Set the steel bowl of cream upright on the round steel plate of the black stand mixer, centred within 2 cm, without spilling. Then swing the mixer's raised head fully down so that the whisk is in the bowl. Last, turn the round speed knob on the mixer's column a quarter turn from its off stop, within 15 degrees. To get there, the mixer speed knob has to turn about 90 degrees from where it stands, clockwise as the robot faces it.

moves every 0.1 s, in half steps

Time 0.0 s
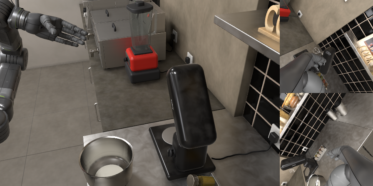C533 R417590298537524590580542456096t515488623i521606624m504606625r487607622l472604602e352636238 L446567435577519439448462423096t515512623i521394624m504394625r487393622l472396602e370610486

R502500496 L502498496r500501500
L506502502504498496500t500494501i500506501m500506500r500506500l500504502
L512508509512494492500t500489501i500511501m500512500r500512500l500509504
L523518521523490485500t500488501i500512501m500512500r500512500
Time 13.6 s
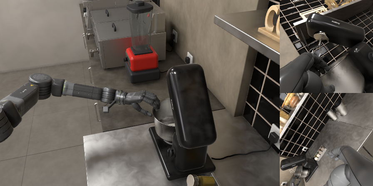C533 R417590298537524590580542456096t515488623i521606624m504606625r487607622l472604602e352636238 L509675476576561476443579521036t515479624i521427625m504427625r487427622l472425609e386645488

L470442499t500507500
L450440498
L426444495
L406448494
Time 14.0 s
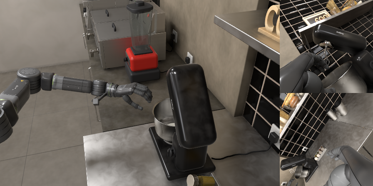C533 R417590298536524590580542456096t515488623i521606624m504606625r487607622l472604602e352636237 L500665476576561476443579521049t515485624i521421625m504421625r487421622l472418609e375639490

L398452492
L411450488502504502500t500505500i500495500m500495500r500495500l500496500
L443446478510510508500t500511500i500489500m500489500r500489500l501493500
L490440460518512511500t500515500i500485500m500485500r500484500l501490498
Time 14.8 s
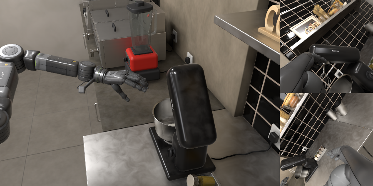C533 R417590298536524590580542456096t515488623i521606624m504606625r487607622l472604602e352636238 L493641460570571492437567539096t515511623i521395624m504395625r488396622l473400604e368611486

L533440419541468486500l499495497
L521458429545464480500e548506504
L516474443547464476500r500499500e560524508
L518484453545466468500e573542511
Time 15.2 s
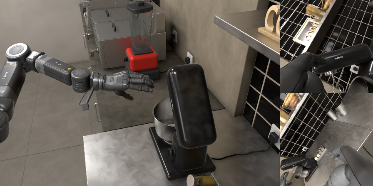C533 R417590298537524590580542456096t515488623i521606624m504606625r487607622l472604602e352636238 L497633448576558529436563544096t515512623i521395624m504394625r488394622l473399604e377610487

L522486457542472460500
L526480459536486452500
L528470461528502447500
L523460471522518447500
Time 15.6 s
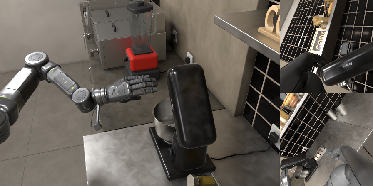C533 R417590298537524590580542456096t515488623i521606624m504606625r487607622l472604602e352636238 L502628442585528545450569552096t515512623i521395624m504394625r488393622l473399604e391620488

L509456486522530453500
L496464508525534469500
L487480529525532485500
L487494533520522497500
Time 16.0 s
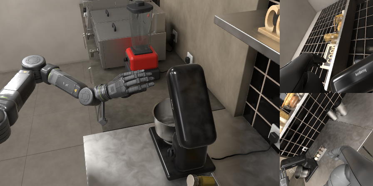C533 R417590298536524590580542456096t515488623i521606624m504606625r487607622l472604602e352636238 L503621443597500525481567572096t515512623i521395624m504394625r488393622l473399604e386624489

L493500520
L498500504
hold
hold
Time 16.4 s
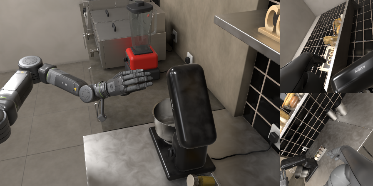C533 R417590298537524590580542456096t515488623i521606624m504606625r487607622l472604602e352636238 L502621445597501523482565574096t515512623i521395624m504394625r488393622l472399604e383625489

hold
Lt500503499i500496498m500498499
Lt500510496i500488494m500492496r500496498l499495497
Lt500517490i500482489m500484490r500489494l499492495
Lt501519487i499483488m500483488r500481487l498484488
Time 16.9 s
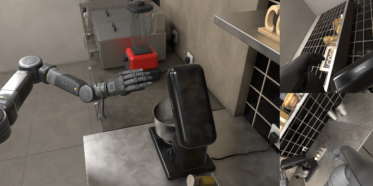C533 R417590298537524590580542456096t515488623i521606624m504606625r487607622l472604602e352636238 L502621445597501523482565574096t515522619i521384619m504386621r488389620l472396602e383625489

Lt500514488i500486488m500484488r500481485l498482485
Lt500507493m500490491l498484484
Lt500503496i500496496m500495495r500494494
Ll499496495
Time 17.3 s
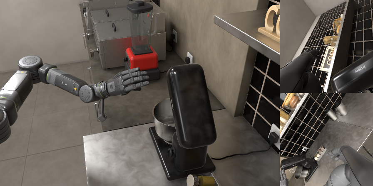C533 R417590298537524590580542456096t515488623i521606624m504606625r487607622l472604602e352636238 L502621445597500523482565574096t515536607i521370607m504370608r488370605l470378587e383625489

L502498498t500497502i500503502m500502502r500502502l501503504
L522498501t500491508i500509507m500508507r500508507l501506506
L544498506t500489510i500512510m500511510r500511510l501505505
L567498511t500490508i500511509m500511509r500510508l501504504
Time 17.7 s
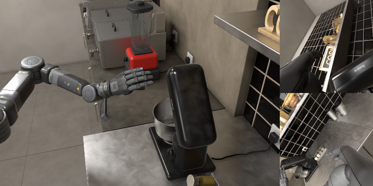C533 R417590298537524590580542456096t515488623i521606624m504606625r487607622l472604602e352636238 L506621446597500523482565574096t515529613i521378613m504377614r488377611l471383592e386626489

L577498513t500494504i500505504m500505504r500505504l500503503
L571496513t500499501m500501500r500503502l500503503
L560496510t500496501i500506502m500503500
L547498512t500504497i500501501m500502501
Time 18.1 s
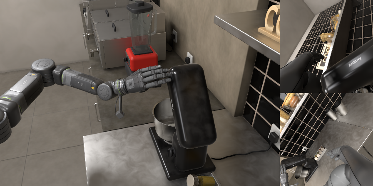C533 R417590298537524590580542456096t515488623i521606624m504606625r487607622l472604602e352636238 L520621449597501523482565574096t515523617i521384618m504382618r488383615l472386595e397628487

L539504514496498498500t500499500
L521512525488498496500t500494502i500503501m500501500
L501522534480500495500t499500500i500500499m500499500
L490528542474500493500t501501500i500499499m500499500
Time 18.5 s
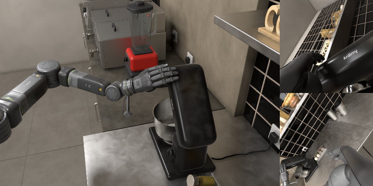C533 R417590298537524590580542456096t515488623i521606624m504606625r487607622l472604602e352636237 L525623453597500524482569570096t515520618i521387619m504384619r488383616l472386595e401629486

L486534549470500493500t500503499
L486544559466498493500m500502501
L487552563464498491500i499504503m500503501r499505502
L486556557462500492500
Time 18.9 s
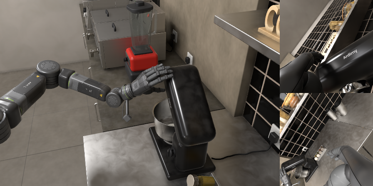C533 R417590298536524590580542457096t515488623i521606624m504606625r487607622l472604602e352636238 L522632463597500524487584552096t515523617i521383618m504383619r488383616l472386595e400630486

L490558544462500492500r500501500
L489556536464500491500i500500499
L491550528466500491500i500500499r500499500
R498500494 L493542522470498493500t501499501
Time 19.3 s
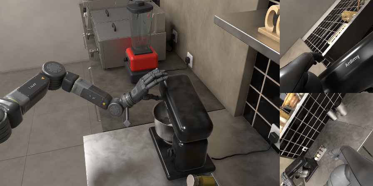C533 R417590298537524590580542456096t515488623i521606624m504606625r487607622l472604602e352636237 L521642472597500523492594532096t515523617i521385619m504384619r488384616l472386595e404631485

L495534518476498493500
L493524512480498495500
L488518508482500497500t501498501
L480508499488500498500
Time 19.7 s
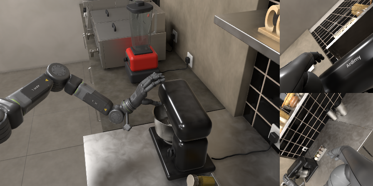C533 R417590298537524590580542456096t515488623i521606624m504606625r487607622l472604602e352636237 L519650476597501523496599514096t516524617i521385618m504384619r487383616l472386595e408632484

R498498496 L470500491t500497501
L461492488t499496501
L461486488t498495501
L474494493
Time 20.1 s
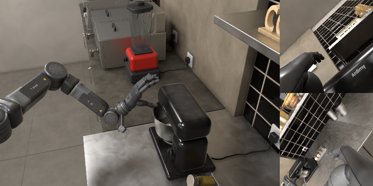C533 R417590298537524590580542456096t515488623i521606624m504606625r487607622l472604602e351636237 L513650474597500523497599512096t515521618i521385618m504384620r487383616l472386595e404631485

Lt499500500
Lt500502500
hold
hold
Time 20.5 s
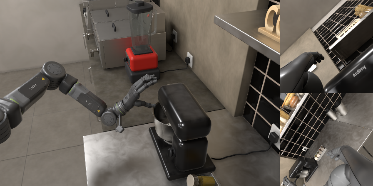C533 R417590298536524590580542456096t515488623i521606624m504606625r487607622l472604602e352636238 L512651474597501523496599512096t515522618i521385618m504384620r487383616l472386595e403631486

L498496496
hold
L496496498
L496496498
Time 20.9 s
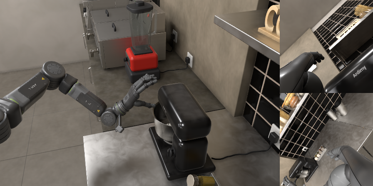C533 R417590298537524590580542456096t515488623i521606624m504606625r487607622l472604602e352636237 L511650474597501523496599512096t515523618i521385618m504384620r487383616l472386595e403631486

hold
hold
L482494493
L463490487
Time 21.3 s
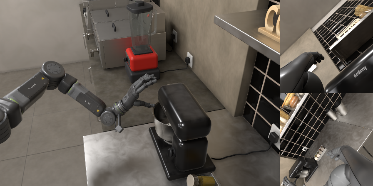C533 R417590298537524590580542456096t515488623i521606624m504606625r487607622l472604602e352636237 L510650474597501523496599512096t515523618i521385618m504384620r487383616l472386595e401631486

L437486483502500500500e449492514
L423488475506500500500t500497501i500501501m500503502r500503502l500503502e439490515
L430504463522500505500t500495502i500506504m500505503r500506503l500505504
L454524448543502512500t500495503i500509506m500505503r500506503
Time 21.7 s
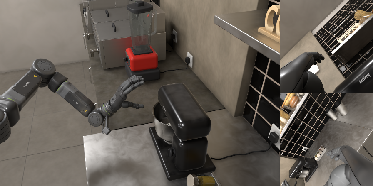C533 R417590298536524590580542456096t515488623i521606624m504606625r487607622l472604602e352636237 L497649469597501524495598518096t515520618i521386619m504386621r487386617l472389597e391628488

L480538441557504516500t500497502i500505503m500505503r500505503l500505503
L496546440559504518500i500505503m500505503r500504503l500505504
L504548442561502518500t500495502m500504502r500504502
L506548442561502518500t500495502
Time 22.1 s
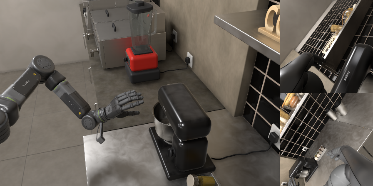C533 R417590298537524590580542456096t515488623i521606624m504606625r487607622l472604602e352636238 L494657460597503523486586549096t515517621i521394624m504392625r488391621l472394601e392625488

L508548440561504518500t500497501i500502501
L509548438559504518500t500490502i500506502m500503500
L511552435559504518500t500499501i500499500m499500500
L511554433561502518500t500493502i500503501m500503501
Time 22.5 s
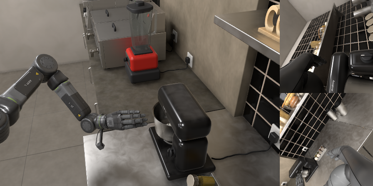C533 R417590298537524590580542456096t515488623i521606624m504606625r487607622l472604602e352636238 L496668447597505523478552582096t515508623i521399626m504395625r488393621l472395602e396623487

L511558429561502518500t500504499i500496498m500499500
L511560425559502518500t500503499
L513562421557504518500
L511560423555504516500
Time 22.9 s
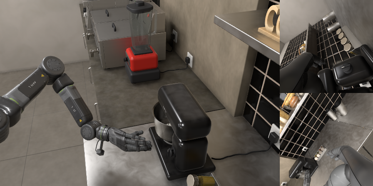C533 R417590298537524590580542456096t515488623i521606624m504606625r487607622l472604602e352636238 L499679435597508524475518595096t515511623i520399626m504394625r488393621l472396602e404625485

L509552434547502512500
L506540448536502509500
L503520470520500505500
L499506486
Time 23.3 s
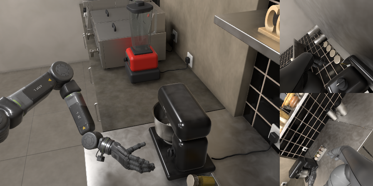C533 R417590298537524590580542456096t515488623i521606624m504606625r487607622l472604602e352636238 L501689422596508525476487596096t515512623i520399626m504394625r488393621l472396602e413630481

hold
hold
hold
hold
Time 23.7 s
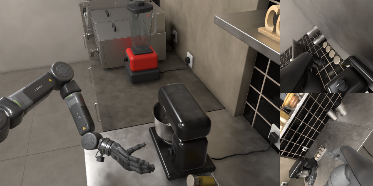C533 R417590298537524590580542456096t515488623i521606624m504606625r487607622l472604602e352636238 L501689422596509525476486596096t515512623i520399626m504394625r488393621l472396602e413630481

hold
L500498500
hold
L500498500
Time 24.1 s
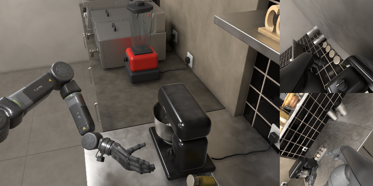C533 R417590298537524590580542456096t515488623i521606624m504606625r487607622l472604602e352636238 L501689422596509525476487596096t515512623i520399626m504394625r488393621l472396602e413630481

hold
hold
hold
Li501495498r500509502l500502501
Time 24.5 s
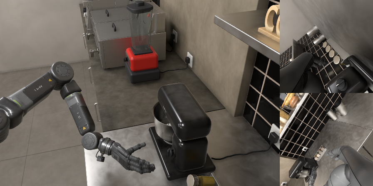C533 R417590298537524590580542456096t515488623i521606624m504606625r487607622l472604602e352636238 L501689422596509525476487596096t515512623i520399626m504394625r488393621l472396602e413630481

Li502495498m501500500r500533498l502519507
Li503496498m502500500r501559474l506551499
Lr502555449l507562473
Lr501530453l504542454
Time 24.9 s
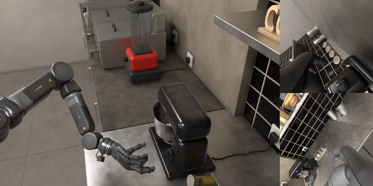C533 R417590298537524590580542456096t515488623i521606624m504606625r487607622l472604602e352636238 L501689422596508525476487596096t515512623i523399626m506394625r489453596l477447600e413630481

Lr501507474l501515463
Ll500500482
Lr501500498l501500497
Lr500500498l501500498
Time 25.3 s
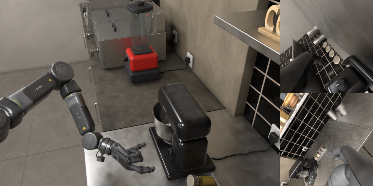C533 R417590298537524590580542456096t515488623i521606624m504606625r487607622l472604602e352636238 L501689422596508525476487596096t515512623i523399626m506394625r490460570l478462563e413630481

Lr500500498l501500498
Lr500500498
Lt500498501i501498499m500501500r500500497l500499498
L514500501t500488502i501503500m500507501
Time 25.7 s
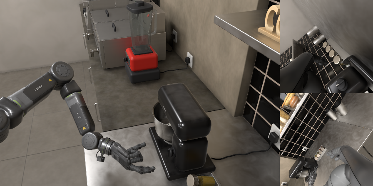C533 R417590298537524590580542456096t515488623i521606624m504606625r487607622l472604602e352636238 L501689422596508525476487596096t515512623i523399626m506394625r490460567l479461561e413630481

L536500507t500483501i500508499m500512500r500500499
L561502514i500506499m500512500
L575502517t500490500i500504498m500511500
L575502517t500494500i500506499m500512500
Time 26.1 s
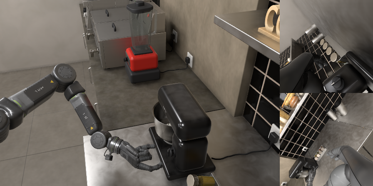C533 R417590298537524590580542456096t515488623i521606624m504606625r487607622l472604602e352636238 L511690425596508525476486596072t515495624i523408626m506408625r490460566l479461560e416632480

L563498513t500493500i500511500m500512500
L548498510t500493500i500502500m500501500l500500499
L538498506t501481498i500506500m500504499r500500498l500500498
L526496505t500497500m500505500r500499500l500501500
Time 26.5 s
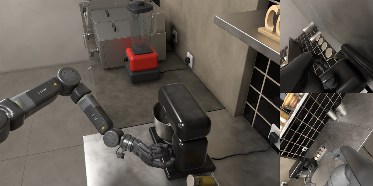C533 R417590298537524590580542456096t515488623i521606624m504606625r487607622l472604602e352636238 L522690427596508525476487596054t515484624i523415625m506416625r490460566l479461559e420634477

Lt500496500i500510500m500512500l500500501
L502498500t500504501i500512500m500511501r500500501
Lt500502500i500512500m500512500
Li500512500m500512500
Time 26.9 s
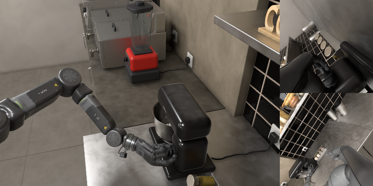C533 R417590298537524590580542456096t515488623i521606624m504606625r487607622l472604602e352636238 L524690428596509525476487596038t515482624i523429626m506429626r490460566l478461560e421635477

Lt500498500i500504500m500502500
Lt500492499i500500499m500502498r500500499l501500499
Lr500500498l501500498
Lt500492499i500502499m500504498r500500497l500500498
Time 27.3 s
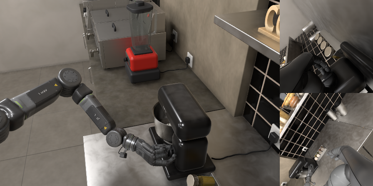C533 R417590298537524590580542456096t515488623i521606624m504606625r487607622l472604602e352636238 L524690428596509525476487596032t515479624i524432625m506431625r490460565l479461559e421635477

Li500504499m500505499l500500498
L498496498506500502500t501493500i499505500m500507499r500499498
L498496498516500503500t501492499m500507498l500500498
L500496500530500507500t501490498i499504499m500508497r500499498
